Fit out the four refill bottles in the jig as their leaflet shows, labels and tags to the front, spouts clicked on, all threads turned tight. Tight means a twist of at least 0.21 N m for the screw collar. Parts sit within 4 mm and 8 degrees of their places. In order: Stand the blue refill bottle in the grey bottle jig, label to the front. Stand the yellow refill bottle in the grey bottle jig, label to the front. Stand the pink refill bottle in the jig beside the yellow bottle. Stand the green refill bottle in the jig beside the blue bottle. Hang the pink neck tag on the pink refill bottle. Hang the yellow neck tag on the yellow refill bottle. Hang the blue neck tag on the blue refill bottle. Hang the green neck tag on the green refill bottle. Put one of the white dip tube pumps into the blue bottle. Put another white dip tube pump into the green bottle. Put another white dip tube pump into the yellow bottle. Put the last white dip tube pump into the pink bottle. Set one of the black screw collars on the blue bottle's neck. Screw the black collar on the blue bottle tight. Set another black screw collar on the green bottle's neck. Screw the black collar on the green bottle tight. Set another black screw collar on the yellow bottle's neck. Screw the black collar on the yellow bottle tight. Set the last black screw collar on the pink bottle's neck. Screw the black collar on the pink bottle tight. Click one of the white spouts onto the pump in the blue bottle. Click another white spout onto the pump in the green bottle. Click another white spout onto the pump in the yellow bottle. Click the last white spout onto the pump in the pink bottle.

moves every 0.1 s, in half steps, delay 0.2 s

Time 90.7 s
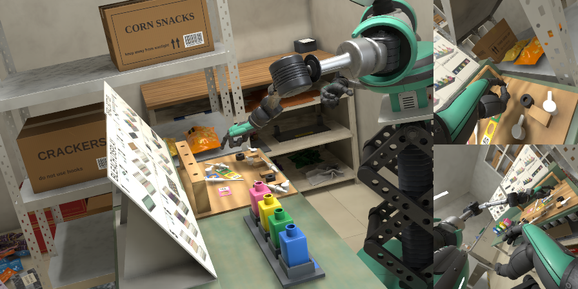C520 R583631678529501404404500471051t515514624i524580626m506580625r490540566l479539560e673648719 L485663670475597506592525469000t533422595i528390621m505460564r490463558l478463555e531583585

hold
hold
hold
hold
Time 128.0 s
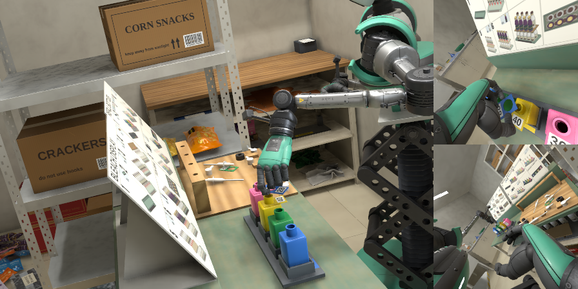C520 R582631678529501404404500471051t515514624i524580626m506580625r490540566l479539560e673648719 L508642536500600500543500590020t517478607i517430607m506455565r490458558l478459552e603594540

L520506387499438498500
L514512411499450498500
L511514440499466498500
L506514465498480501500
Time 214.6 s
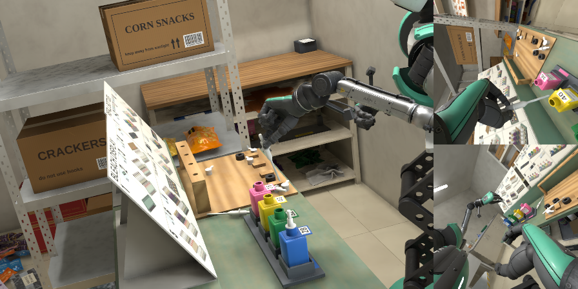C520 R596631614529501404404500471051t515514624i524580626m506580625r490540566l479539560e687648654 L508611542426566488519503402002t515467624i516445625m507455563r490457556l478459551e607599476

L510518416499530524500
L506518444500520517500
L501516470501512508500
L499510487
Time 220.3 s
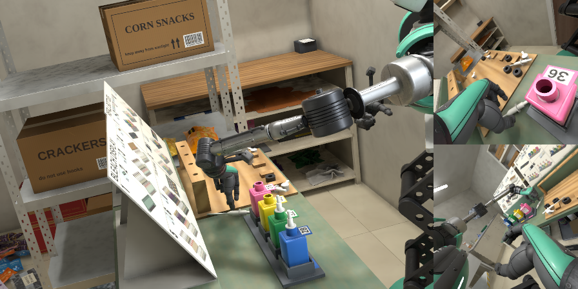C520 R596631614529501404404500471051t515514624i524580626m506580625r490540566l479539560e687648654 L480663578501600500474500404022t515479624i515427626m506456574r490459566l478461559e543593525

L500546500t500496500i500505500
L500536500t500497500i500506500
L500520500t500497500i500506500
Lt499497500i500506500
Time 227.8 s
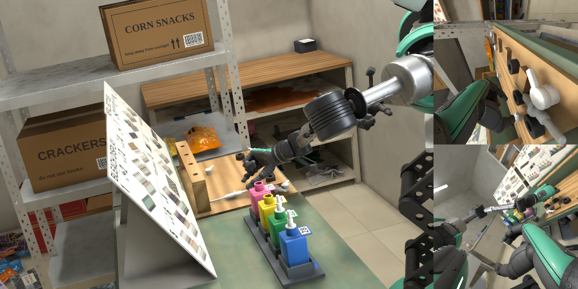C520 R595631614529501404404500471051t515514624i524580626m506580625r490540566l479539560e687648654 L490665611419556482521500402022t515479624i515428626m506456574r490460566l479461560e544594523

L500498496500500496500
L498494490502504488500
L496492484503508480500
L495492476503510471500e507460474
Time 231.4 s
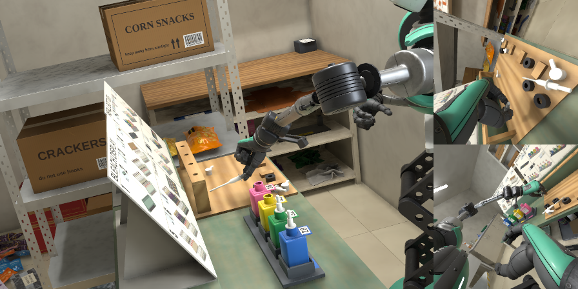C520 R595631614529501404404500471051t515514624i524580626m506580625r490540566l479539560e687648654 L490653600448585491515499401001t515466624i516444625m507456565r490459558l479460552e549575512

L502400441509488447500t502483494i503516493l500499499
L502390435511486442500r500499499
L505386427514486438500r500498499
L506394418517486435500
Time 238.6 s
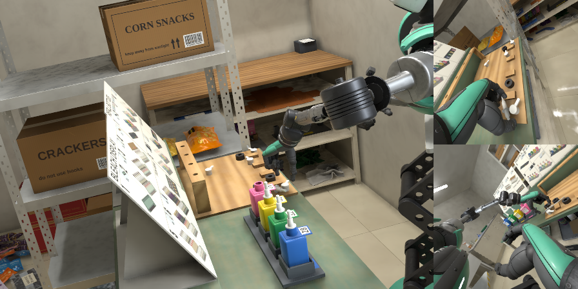C520 R595631614529501404404500471051t515514624i524580626m506580625r490540566l479539560e687648654 L518662604499600499560500420032t515486624i515421625m507456574r490460566l479461559e551584507

L501532502499500503500t500495500i500505500
L501540502t500495500
L498532501t500496500i500505500
L500520500t500496500i500505500
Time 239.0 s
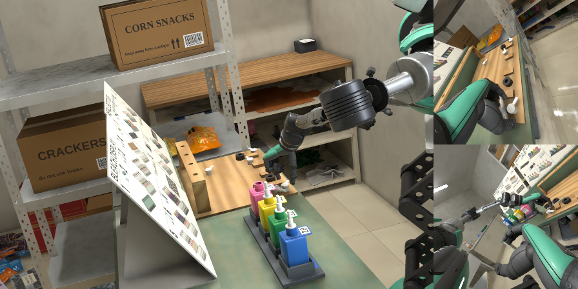C520 R595631614529501404404500471051t515514624i524580626m506580625r490540566l479539560e687648654 L518666604498600498560500420028t515483624i515424625m507456574r490460566l479461559e550585508

hold
Lt500496500i500505500
L500498500t500496500i500505500
Lt500496500
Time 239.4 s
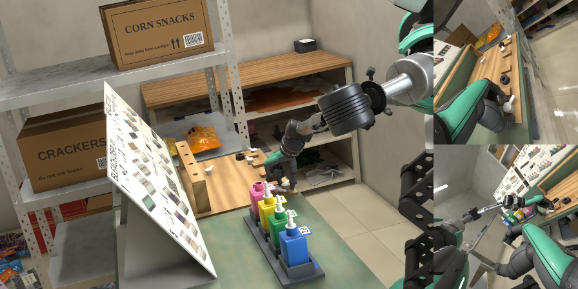C520 R595631614529501404404500471051t515514624i524580626m506580625r490540566l479539560e687648654 L518669604498600498560500420020t515478624i515430625m507456574r490460566l479461559e550587509

Lt500496500i500505500
Lt500496500i500505500
Lt500496500i500505500
Lt500496500i500505500
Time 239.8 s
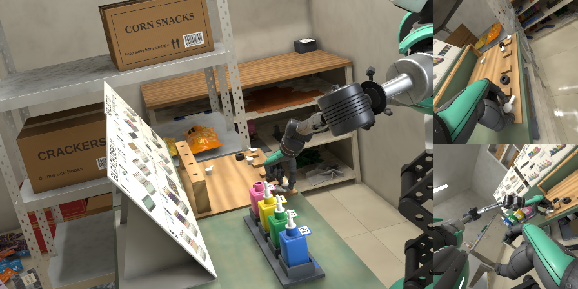C520 R595631614529501404404500471051t515514624i524580626m506580625r490540566l479539560e687648654 L518669604498600498560500420013t515474624i516435625m507456574r490460566l479461559e550587509

Lt500499499i500502499
Lt500494499i501506498m500500499r500500498l500500499
L500498500t501490497i502510496m500500497r500500497l500500497
L498492501l501500497
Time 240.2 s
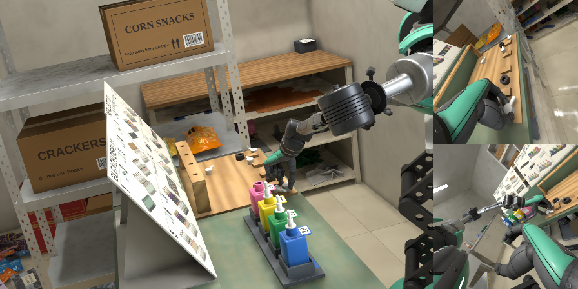C520 R595631614529501404404500471051t515514624i524580626m506580625r490540566l479539560e687648654 L518669604498600498560500420011t515473624i515438626m507456574r490460566l479461559e550587509

L492480501t501489497i502510497m500500497r500500497
L480464504i501510497m500500497r500500497l501499498
L459456510m500500497l501500498e494472511
L436454517m500500497r500500497l500500498e486468525
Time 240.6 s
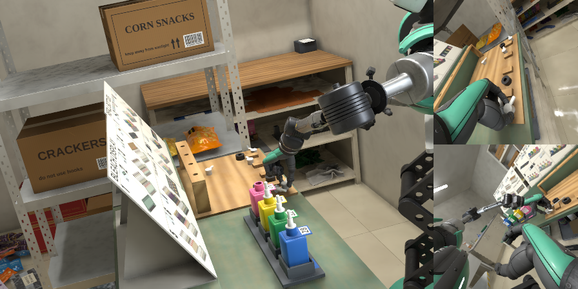C520 R595631614529501404404500471051t515514624i524580626m506580625r490540566l479539560e687648654 L516666605498600498560500420009t515472624i516439625m507456570r490460562l479461556e550586509

L411466520t501489497m500500497l500500498
L395488522m500500497r500500497l500500498
L386506526m500500497r500499497l500499498
L384522527500500500500
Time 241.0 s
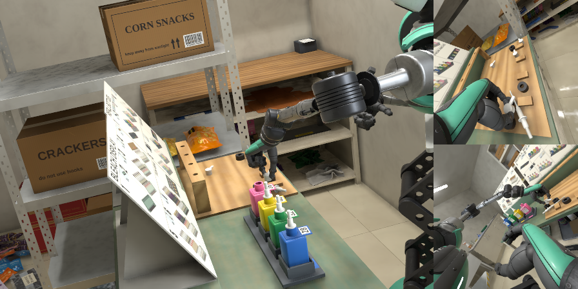C520 R596631614529501404404500471051t515514624i524580626m506580625r490540566l479539560e687648654 L503659608499600498560499420009t515471624i515439625m507456567r490460560l479460554e547581513

L396530524i502511497m500499498l500499499
L415534519r499499499l500499499
L442532512e491528547
L468528506e495518530
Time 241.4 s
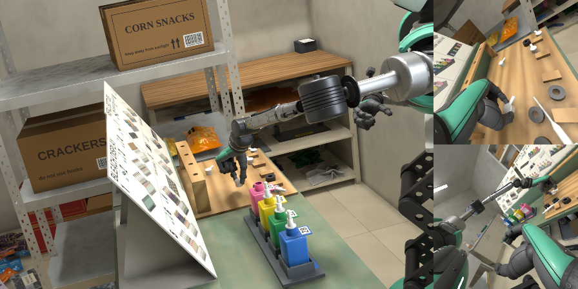C520 R595631614529501404404500471051t515514624i524580626m506580625r490540566l479539560e687648654 L480664613500600498559499420009t515471624i516439625m507455563r490459557l478459552e541587530

L486518501r500499499
L496514500
hold
hold
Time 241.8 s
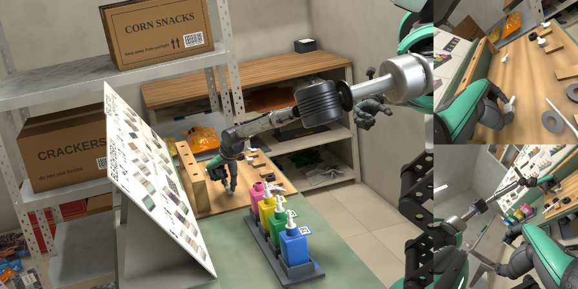C520 R595631614529501404404500471051t515514624i524580626m506580625r490540566l479539560e687648654 L475668614499600498559499420009t515471624i516439625m507455563r490458556l478459551e540590535

hold
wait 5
Lt500495499i500506498
L500500500t501500500i500501500
Lt500501500i500499500
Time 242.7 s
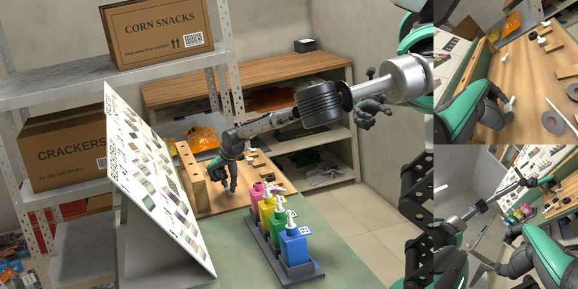C520 R595631614529501404404500471051t515514624i524580626m506580625r490540566l479539560e687648654 L475669614499600498560499420010t515471624i516439625m507455563r490458556l478459551e540590535

Lt500501500i500498500
Lt500502500i500498500
Lt500503500i500497500
L503494501t500508500i500490500m500502503r500500503l500500502
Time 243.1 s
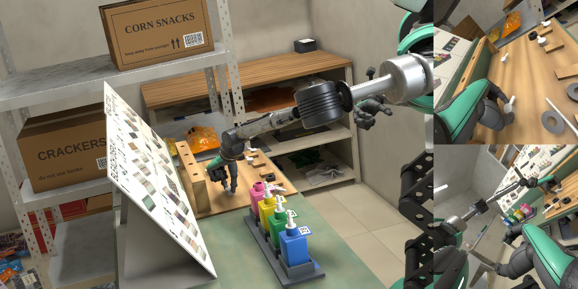C520 R595631614529501404404500471051t515514624i524580626m506580625r490540566l479539560e687648654 L475669614499600498560499420013t516473624i516437625m507455563r490458556l478459551e540591535

L505486502t500513500i500485500m500500504r500501504l500501503
L517476504t500510500m499502508r500503505l501502506
L532472505t500505500m499501507r500501505
L545474506m499500505r500500504l500500503
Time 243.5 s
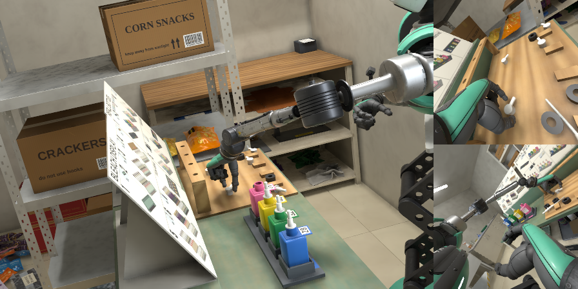C520 R595631614529501404404500471051t515514624i524580626m506580625r490540566l479539560e687648654 L476667614499600498559499420028t515483624i515425626m507456567r490459559l478459554e540590534

L550482508m500500503r500499503l500500502
L542494509r500500502l500500502
L531506507r500500502e502490495
L517508504e500494500
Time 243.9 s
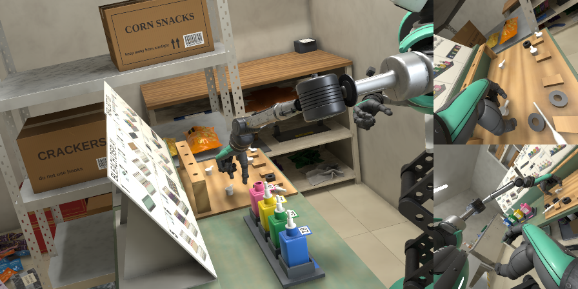C520 R596631614529501404404500471051t515514624i524580626m506580625r490540566l479539560e687648654 L485663616499600498560500420032t515486624i516421626m506457573r490459564l478460558e541585530

L507502502r500500501e500496500
hold
hold
hold
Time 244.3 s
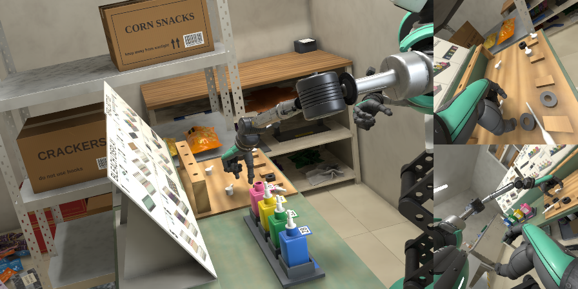C520 R595631614529501404404500471051t515514624i524580626m506580625r490540566l479539560e687648654 L488664616499600498560499420032t515486624i516421626m506457574r490460566l478461559e541584529

L503500497501492497500t500495500i500505500
L510500492505482496500
L520498486506466493500i500505500
L530498477509452490500t499500500i500501500
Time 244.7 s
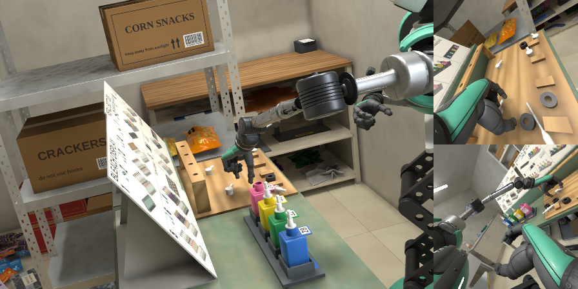C520 R595631614529501404404500471051t515514624i524580626m506580625r490540566l479539560e687648654 L488664616500600499563499422028t515483624i516423626m506457574r490460566l478461559e541584529

L538496472513436490500t500496500i500505499r500500499
L543498468515428490500t500499500i500502500r500501500e515510457
L545496467518424491500i500503500e515514462
L547498466519422493500t500495499i500506499m500500499r500500499l500500499e515516466
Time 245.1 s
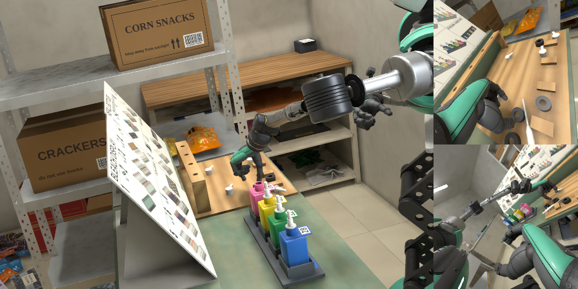C520 R595631614529501404404500471051t515514624i524580626m506580625r490540566l479539560e687648654 L495663611504599509589501455022t515479624i516428625m506457574r490460565l478461559e544585521

L549498466520422496500t500499500i500501500m500499500r500499500l501500500e513522473
L549498466521422498500i500498500e509522486
L551500465520422501500i499496501m500500501r500500501l500500501e504524494
L551500467519424503500m500500501e500524504
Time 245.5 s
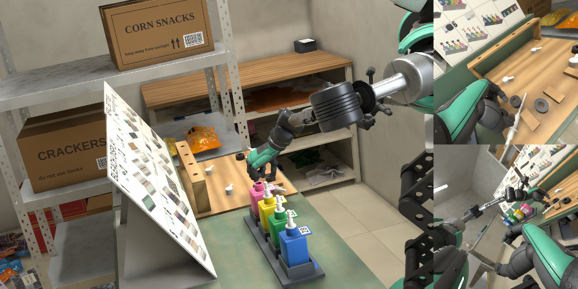C520 R595631614529501404404500471051t515514624i524580626m506580625r490540566l479539560e687648654 L503662605498597523600502501019t515477624i516431625m506457573r490460565l479461559e546587516

L548500470517430504500e496524517
L542502477513440506500
L532504483508456503500
L522504489505470502500
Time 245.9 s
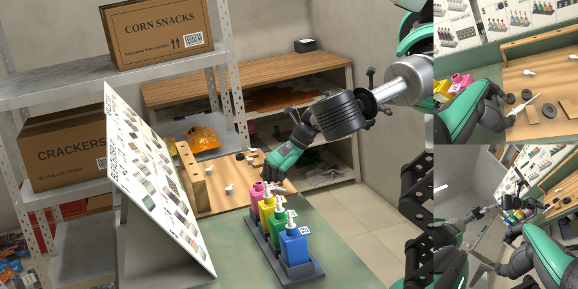C520 R595631614529501404404500471051t515514624i524580626m506580625r490540566l479539560e687648654 L512662599480593532587502549021t515478624i515427626m506456574r490460566l478461560e547592515

L512502493
hold
hold
hold
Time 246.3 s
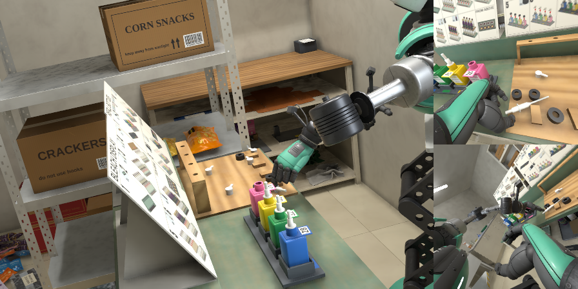C520 R595631614529501404404500471051t515514624i524580626m506580625r490540566l479539560e687648654 L516662597473591531577501564021t515478624i515427626m506456574r490460566l478461560e546595518

hold
L495518509498498501500t500495500i500507499
L489534515
L490540517i500506500
L490532513499500498500t500497500i500504500e493508520
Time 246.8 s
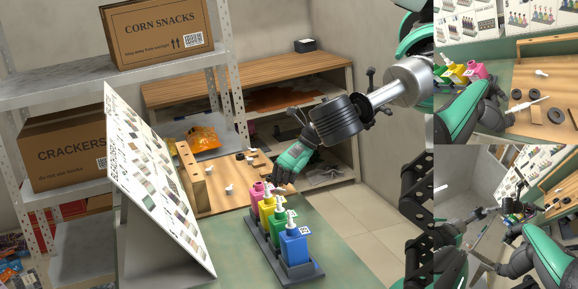C520 R596631614529501404404500471051t515514624i524580626m506580625r490540566l479539560e687648654 L515665598473591530577502564018t515476624i515430625m506456574r490460566l478461560e546596519

L496518506t500497500i500504500
Lt500497500i501505500
Lt500496500i501505500
L500500500t499496500i500505500
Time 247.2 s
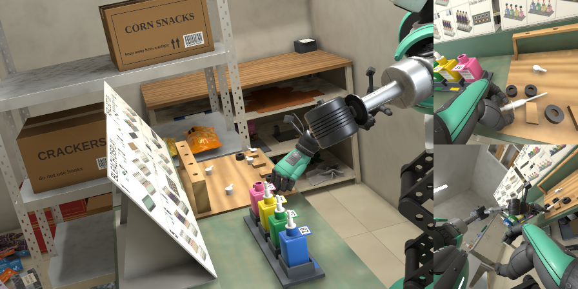C520 R595631614529501404404500471051t515514624i524580626m506580625r490540566l479539560e687648654 L514670600473592529577502564010t515472624i515437625m506456574r490460566l478461560e544598523

Lt499496500i500505500
L501500502t500496500i500505500
Lt500496500i500505500
Lt501497499i501504498
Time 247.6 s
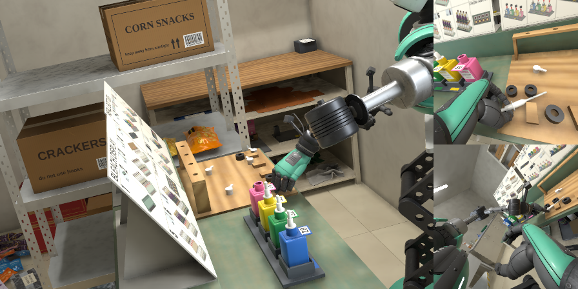C520 R595631614529501404404500471051t515514624i524580626m506580625r490540566l479539560e687648654 L514670600473592529577502564004t515468624i516442626m506456574r490460566l478461560e544598523

Lt501491497i502510496m500500497r500500498l501500498
Lt502484494i503516493r500500497
Lt501483494m500500497l501500497
L500496500i503516494m500500497r500500497
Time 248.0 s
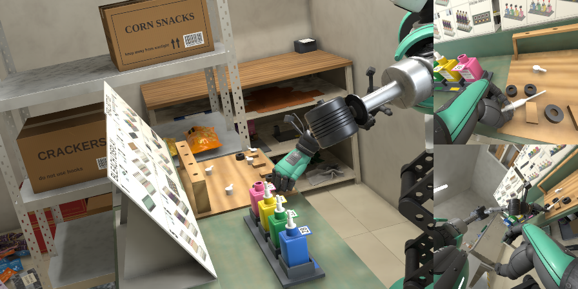C520 R595631614529501404404500471051t515514624i524580626m506580625r490540566l479539560e687648654 L514670600473592529577502564002t515467624i516443625m506456573r490460565l479461559e544598523

L500490500m500500497r500500497l501500498
L499478498497502499500t501485495m500500497r500500497l500500498
L498464494494506496500i502517493m500500497r500500497l500500498
L490446487487514490500
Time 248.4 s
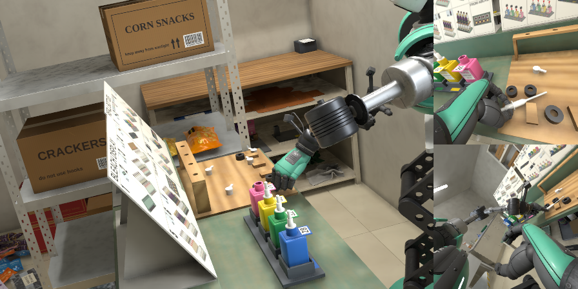C520 R595631614529501404404500471051t515514624i524580626m506580625r490540566l479539560e687648654 L514668600474592529577502564001t515465624i518443626m506456569r490460561l479460556e544597523

L482432477477526481500m500500497r500499497l500499498
L477422468464538475500e508438471
L474420461452548472500t504485495m500500497l500499498
L472418457441554472500
